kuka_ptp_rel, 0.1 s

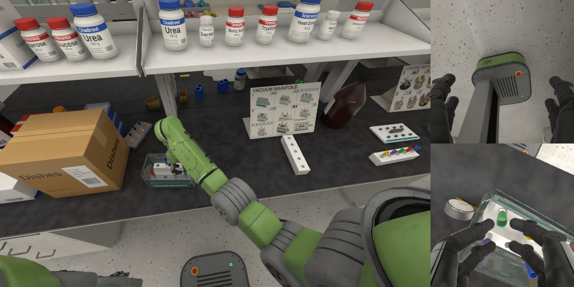R joints -34 13 56 35 130 132 53, 509 85 1027, 1 -2 -100, -39 92 -2, 20, tips 18 -18 146, 18 18 146, -18 17 146, -18 -17 146. L joints 84 6 -9 69 147 100 -129, 98 436 694, -7 -28 -96, 97 -26 0, 126, tips 18 74 147, 18 -74 147, -18 -74 147, -18 74 147. Torso joints 842. Base. Head -8 51. Camera 107 -8 1683, 62 -9 -78, -14 -99 0

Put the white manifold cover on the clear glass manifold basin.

R: PTP_REL {A1 0.00, A2 0.01, A3 0.39, A4 -0.14, A5 -0.30, A6 0.44, A7 -0.30}
R: GRIP(20.0)
